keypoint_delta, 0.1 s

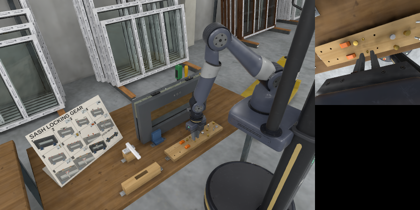R 166 828 856, 1 100 0, 80 -1 60, 19. Base. Camera 1629, -3 57 82, 100 6 0

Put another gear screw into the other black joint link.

R499504500501501499501501499 B500500500
